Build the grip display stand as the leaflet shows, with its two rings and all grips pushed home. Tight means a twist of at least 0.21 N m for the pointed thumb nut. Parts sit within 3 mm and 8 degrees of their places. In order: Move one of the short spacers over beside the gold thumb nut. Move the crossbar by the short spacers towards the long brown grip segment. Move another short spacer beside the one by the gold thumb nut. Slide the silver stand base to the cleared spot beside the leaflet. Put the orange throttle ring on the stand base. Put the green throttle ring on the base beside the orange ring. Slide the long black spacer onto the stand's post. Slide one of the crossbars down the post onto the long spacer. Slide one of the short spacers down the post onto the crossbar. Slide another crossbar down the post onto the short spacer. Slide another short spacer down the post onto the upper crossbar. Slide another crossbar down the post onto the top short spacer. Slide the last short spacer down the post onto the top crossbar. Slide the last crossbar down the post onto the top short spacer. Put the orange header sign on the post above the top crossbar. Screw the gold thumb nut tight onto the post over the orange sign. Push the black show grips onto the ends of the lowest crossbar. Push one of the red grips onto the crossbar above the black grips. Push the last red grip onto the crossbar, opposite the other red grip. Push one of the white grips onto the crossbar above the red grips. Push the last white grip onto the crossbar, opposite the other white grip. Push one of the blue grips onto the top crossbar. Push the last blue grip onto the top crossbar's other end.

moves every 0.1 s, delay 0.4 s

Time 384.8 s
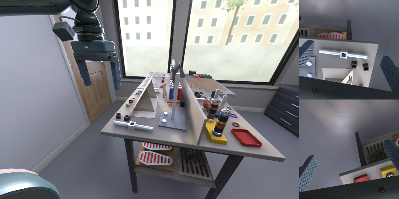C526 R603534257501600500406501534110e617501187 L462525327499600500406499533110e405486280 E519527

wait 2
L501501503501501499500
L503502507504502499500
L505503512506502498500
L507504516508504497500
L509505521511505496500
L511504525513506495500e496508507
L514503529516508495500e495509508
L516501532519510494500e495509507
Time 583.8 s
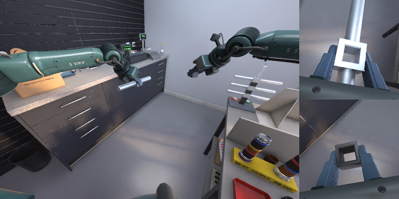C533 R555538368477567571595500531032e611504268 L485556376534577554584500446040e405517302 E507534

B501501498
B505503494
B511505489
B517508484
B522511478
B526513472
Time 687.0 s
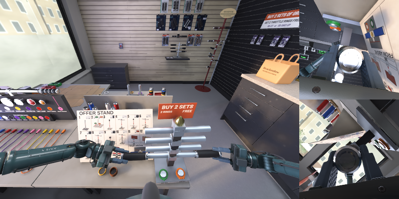C533 R584626318407519532501587450036e630558252 L473630312591542502498500600036e379563269 E501534

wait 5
R490499499 L509499501
R479499499 L521499501
R469500499500500500500 L531499501
R464500498 L535500501
R464499498 L535500501
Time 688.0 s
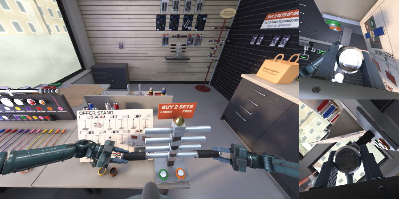C533 R583626318407519532500587450036e630559252 L474630313591542502497500600036e379563269 E501534

R468499498 L532500501
R476499499e498500506 L524499501
R483500499 L516500501
R488500499 L512500500
R490500499 L510500500
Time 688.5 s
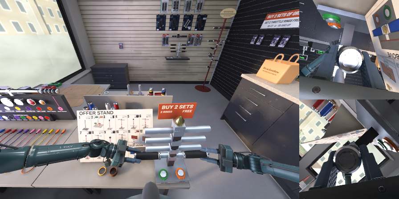C533 R566626317407519532500587450036e630559252 L491630313591542502498500600036e386567277 E501534

R494499500
R494499500500499500500 L503500500
hold
R494500500
R494500500500499500516 L503500500500500500515
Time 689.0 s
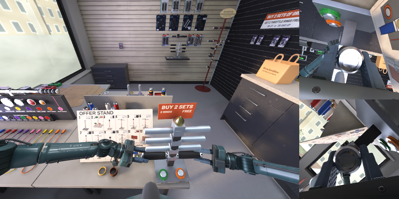C533 R559626317407519532500587450036e629560254 L498630314591542502497500600036e391568282 E501534

R497500500 L501499501
R503500500 L500499501
R505500500 L498500500
R505500499 L497499500
R511498497 L488495500
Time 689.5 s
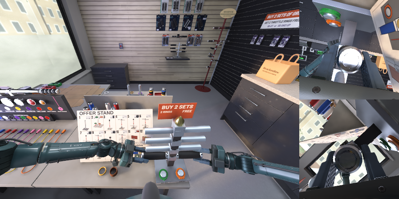C533 R557626317407519531501587450045e629560254 L499630313591542502498500600042e392568282 E501534

R521496494 L478490499
R531492496500502498500 L468487498500502503500
R538488503500504494500 L459486499500504508500
R541483519500508487500 L449486500501509517500
R543479533499511481500 L441487500502514525500e488449498
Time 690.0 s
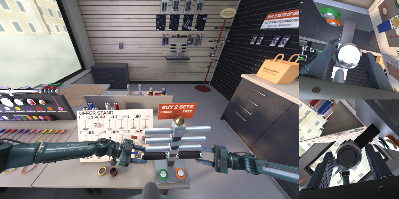C533 R562625316407519531501587450052e630559253 L495628314591542502497500600051e390567281 E501534

R543477538498512479500 L437487501503516528500
R543477539498513479500 L436487502504517529500
R543477538497514479500 L437487503506517528500
R544477537496513479500 L440488504507515526500e493483487
R546475534494513479500 L453490503506511520500
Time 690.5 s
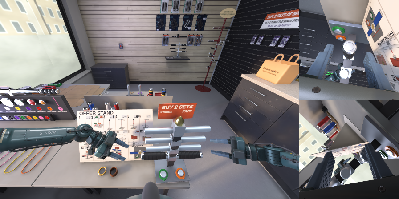C533 R584617325419540543514584448052e634549244 L469621314575566491513499599051e380547276 E501534

R548474530493513479500 L468493503504508514500
R551473523492513480500 L485497501502505507500
R552471515491514480500
R554470505490514480500 L499500500
R554469497489513481500
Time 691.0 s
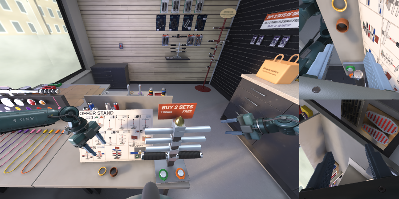C533 R608604344453570554531570436052e635542242 L439614315537592485538500593051e376534270 E501534

R553470489487513481500
R552470482486513482500e498488506 Le500500499
R551470477486513483500
R550470474485513483500
R548471473484512484500
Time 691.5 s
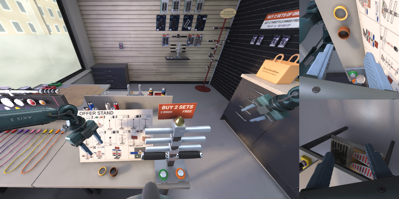C533 R637587347496589545533544416052e634538247 L437613316533593485541500591051e376533269 E501534

R544473475485511486500
R533480481488509490500
R522487487491506494500
R511494493495502496500
hold
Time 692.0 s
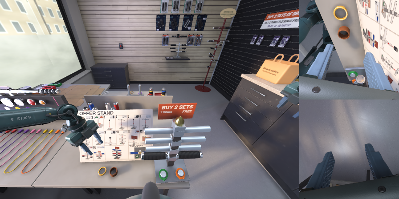C533 R665570334532593517518512402052e632532252 L437613316533593485541500591051e376533269 E501534

hold
hold
hold
hold
R500501500
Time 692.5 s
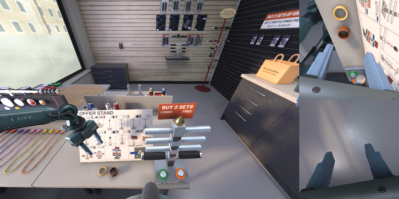C533 R673565329541591505511500401052e631530256 L437613316533593485541500591051e376533269 E501534

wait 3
B500501500
B500503502
R500500501 L500500500 B500506504
B499510506
B499514507
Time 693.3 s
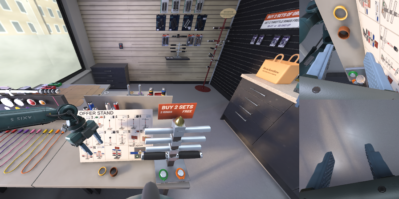C533 R673565329540591505512500401052e631530256 L437613316533593485541500591051e376533269 E501534

B499517509
B499519511
B499522512
B498525514
B498527515
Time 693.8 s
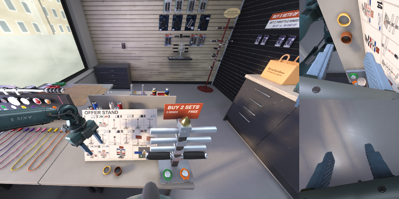C533 R673565329540591505512500401052e631530256 L437613316532593485541500591051e377533270 E501534

B498529517
B498532518
B498534519
B498535519
B497536520
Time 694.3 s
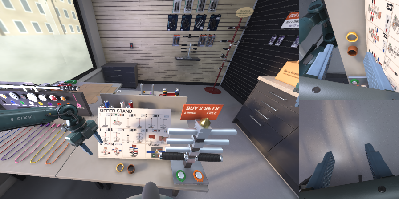C533 R673565329540591505512500401052e632530255 L437613316533593485541500591051e378533270 E501534

B497537521
B497538522
B497539522
B497539522
B498538521
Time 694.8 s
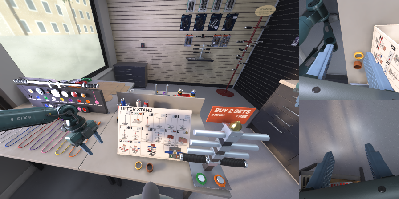C533 R673565329540591505512500401052e633530255 L437613316532593485541500591051e378533270 E501534

B498537521
B497537521
B497536520
B498535520
B498533519
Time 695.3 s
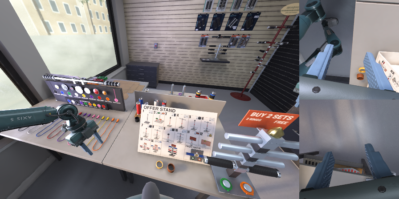C533 R673565329541591505512500401052e633530255 L437613316533593485541500591051e378533270 E501534

B498531518
B498529516
B498527515
B498525514
B499522512
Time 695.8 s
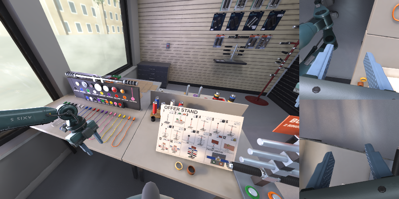C533 R673565329541591505512500401052e633530255 L437613316533593485541500591051e378533270 E501534

B499519510
B499516509
B499512507
B500509505
B500506503
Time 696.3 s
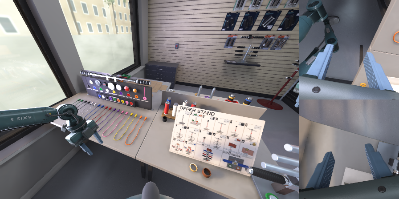C533 R673565329541591505512500401052e632530256 L437613316533593485541500591051e377533270 E501534

hold
hold
hold
hold
hold
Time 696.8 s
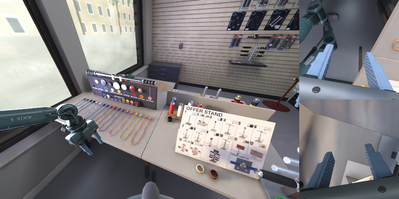C533 R673565329541591505512500401052e631530256 L437613316533593485541500591051e376533269 E501534

hold
B503501507
B510502520
B519504537
B526505551
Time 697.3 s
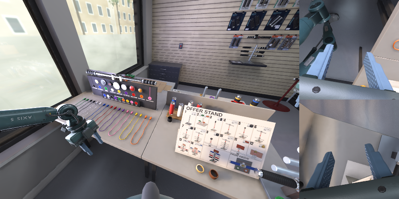C533 R673565329540591505512500401052e631530256 L437613316533593485541500591051e376533269 E501534

B531507561
B534508566
B534508568
B531507564
B527506555
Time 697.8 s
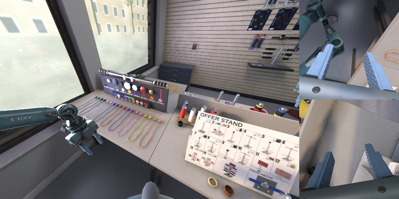C533 R673565329540591505512500401052e632530251 L437613316532593485541500591051e377533270 E501534

B521505542
B514503527
B505501511
hold
hold
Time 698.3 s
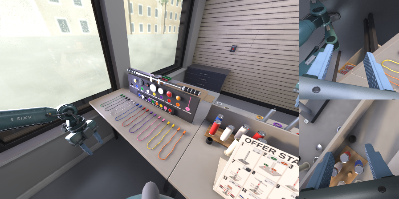C533 R673565329541591504512500401052e631530253 L437613316533593485541500591051e377533270 E501534

hold
hold
hold
hold
E498500
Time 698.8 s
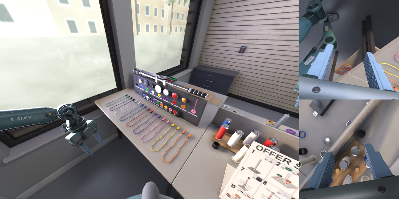C533 R673565329540591505511500401052e630530256 L437613316533593485541500591051e376533270 E501534

E482500
E453500
E419500
E392500
E379500
